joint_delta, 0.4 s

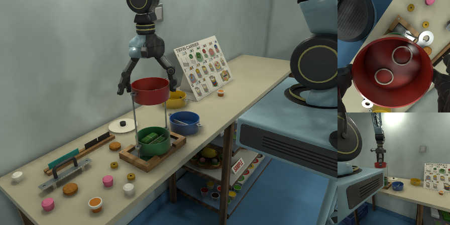R joints -2 15 18 125 -6 41 -12, 536 158 270, 0 1 -100, 80 60 0, 126, tips 0 -78 176, 30 96 176, 0 72 178, -30 99 175. Torso joints 557. Base. Camera -72 759 592, 59 -67 -45, -76 -64 -4

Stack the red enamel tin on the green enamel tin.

R502509497491497500497485t500514502i500500500m500479502r500500500 B500500500
